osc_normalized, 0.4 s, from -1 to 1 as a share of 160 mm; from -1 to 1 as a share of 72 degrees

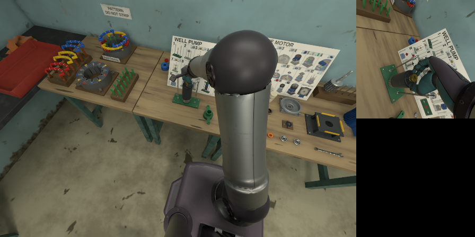R 550 280 173, 8 -12 -99, 80 60 -1, 29, tips 15 25 125, 24 69 125, 7 69 125, -10 40 66, -21 39 59. Base. Head 17 61. Camera 5 174 777, 46 14 -88, 29 -96 0

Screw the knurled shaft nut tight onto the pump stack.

[0.004, 0.000, 0.006, 0.006, 0.000, 0.373, 0.40, 0.000, 0.000, 0.000, 0.000, 0.000, 0.000, 0.000, 0.000, 0.000, 0.000, 0.000, 0.000, 0.000, 0.000, 0.000, 0.000, 0.000, 0.000, 0.000, 0.000]
